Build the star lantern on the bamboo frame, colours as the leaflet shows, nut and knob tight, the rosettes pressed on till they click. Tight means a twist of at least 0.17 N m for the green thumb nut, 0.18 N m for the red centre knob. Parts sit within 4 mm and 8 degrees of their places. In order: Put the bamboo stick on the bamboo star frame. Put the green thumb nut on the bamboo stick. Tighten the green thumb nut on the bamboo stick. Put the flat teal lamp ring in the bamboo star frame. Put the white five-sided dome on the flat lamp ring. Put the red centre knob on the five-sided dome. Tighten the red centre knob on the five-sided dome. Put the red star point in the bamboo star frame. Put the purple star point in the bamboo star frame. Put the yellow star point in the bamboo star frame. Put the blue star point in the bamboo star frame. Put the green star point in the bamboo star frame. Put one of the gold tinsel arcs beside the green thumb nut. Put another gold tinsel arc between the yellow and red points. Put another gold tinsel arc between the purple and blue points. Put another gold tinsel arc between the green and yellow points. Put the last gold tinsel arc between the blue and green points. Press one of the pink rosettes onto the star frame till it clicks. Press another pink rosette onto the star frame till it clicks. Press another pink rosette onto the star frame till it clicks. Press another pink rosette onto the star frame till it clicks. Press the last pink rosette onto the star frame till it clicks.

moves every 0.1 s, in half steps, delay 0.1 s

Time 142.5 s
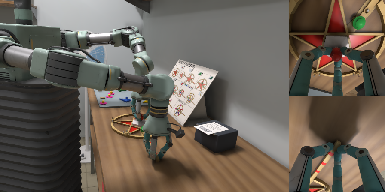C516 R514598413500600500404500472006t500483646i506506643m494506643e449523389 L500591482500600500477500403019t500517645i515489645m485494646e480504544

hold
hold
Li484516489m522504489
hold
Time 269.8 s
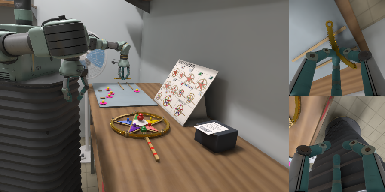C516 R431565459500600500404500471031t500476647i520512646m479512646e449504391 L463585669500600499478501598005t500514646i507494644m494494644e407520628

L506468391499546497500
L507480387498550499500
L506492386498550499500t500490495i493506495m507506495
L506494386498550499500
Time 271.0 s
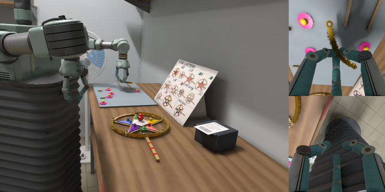C516 R431565459500600500404500471031t500476647i520512646m479512646e449504392 L467580613503600498559499581005t500514646i507494643m494494643e396523629

L507496387499550497500
L506498389499550497500
L505496388499550497500
L505496388499548497500
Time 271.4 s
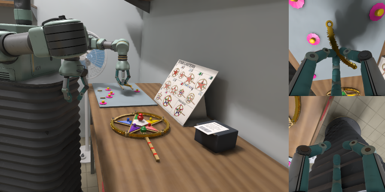C516 R431565459500600500404500471031t500476647i520512646m479512646e449504392 L469580594504600497580498561005t500514646i507494643m494494643e403521629

L506496389500548496500
L507498387500548496500
L507498387500548496500
L506496386499548497500
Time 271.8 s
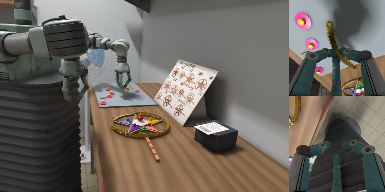C516 R431565459500600500404500471031t500476647i520512646m479512646e449504392 L470580575505600497593496536005t500514646i507494643m494494643e414518626

Re499500502 L505496388500548496500e593478462
L505496388500550496500
L506496389500550496500
L506496389500550496500
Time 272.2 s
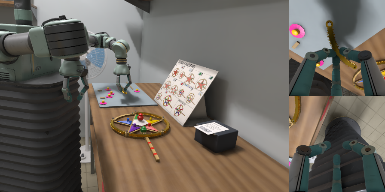C516 R431565459500600500404500471031t500476647i520512646m479512646e449504392 L472580557506600495600494507005t500514646i507494643m494494643e430515620

L506498389500548496500
L506498386500548496500
L506498386502548496500
L506496386503548495500e593482413
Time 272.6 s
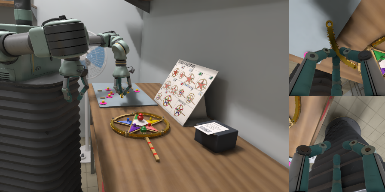C516 R431565459500600500404500471031t500476647i520512646m479512646e449504392 L473580538507600494597492479005t500514646i507494643m494494643e446512609

L506496389503548495500e587482407
L506500389501548494500e579486401
L506508389501550494500e574494398
L505524397500546496500
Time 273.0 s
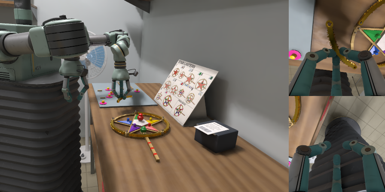C516 R431565459500600500404500471031t500476647i520512646m479512646e450504392 L475580519508599494587490452005t500514646i507494643m494494643e462509593

L503542414502538496500
L502554438501526498500
L500554464501514498500
L500540487499506497500
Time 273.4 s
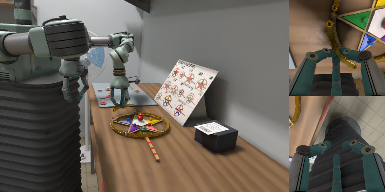C516 R431565459500600500404500471031t500476647i520512646m479512646e450504392 L475588505508599493575489435005t500514646i507494643m494494643e471512578

L497522496
hold
hold
hold
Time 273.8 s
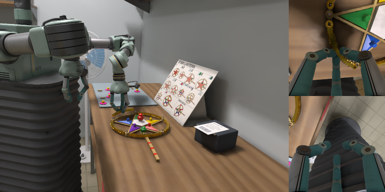C516 R431565459500600500404500471031t500476647i520512646m479512646e450504392 L475592504509599492574488433005t500514646i507494643m494494643e472515576

hold
L498500499499500502500
L500504500
L500508500499498502500
L500510500499498502500
L498510499
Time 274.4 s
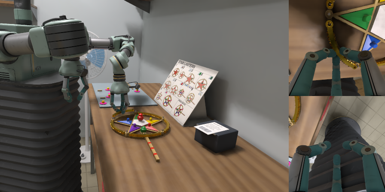C516 R431565459500600500404500471031t500476647i520512646m479512646e450504392 L476593504508599492574489434005t500514646i507494643m494494643e472516576

L498510499
L496510498
L496512498
L496512498
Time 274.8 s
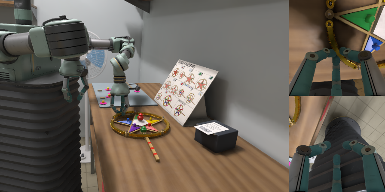C516 R431565459500600500404500471031t500476647i520512646m479512646e450504392 L476595504507599492575489434005t500514646i507494643m494494643e472518576

L498510499
L498506499
L498498499
hold
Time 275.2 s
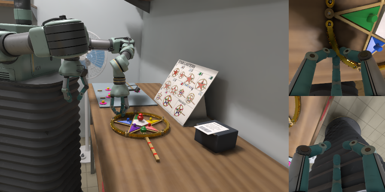C516 R431564459500600500404500471031t500476647i520512646m479512646e450504392 L476596504507599492575489434005t500514646i507495643m494494643e472519576

hold
hold
hold
hold
Lt500491496i494505497m505505497
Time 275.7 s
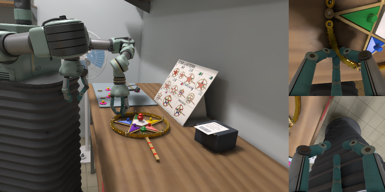C516 R431565459500600500404500471031t500476647i520512646m479512646e450504392 L476596504507599492575489434005t500514646i507494643m494494643e472519576

L498496499500502500500t500497498i501501500m499501500
Lt500504500i509497503m491497503
L498494499500500500500t500507500i512495503m488495503
L497484501i513495503m488495503
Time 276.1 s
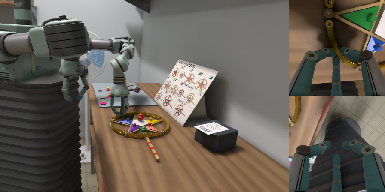C516 R431565459500600500404500471031t500476647i520512646m479512646e450504392 L476596504507599492574489434012t500517646i510493644m490493645e472519576

L496470503i507497502
L496448509i502499501m498499501
L491432522
L485426553502498501500
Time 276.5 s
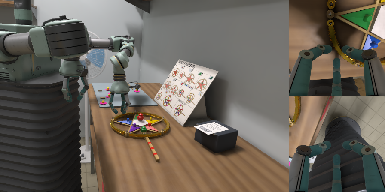C516 R431565459500600500404500471031t500476647i520512646m479512646e450504392 L475591505507599492574489434028t500522646i519489647m481489647e472516577

L474434583503496504500
L467452611504496504500
L463470622504496504500
L460486628504498504500
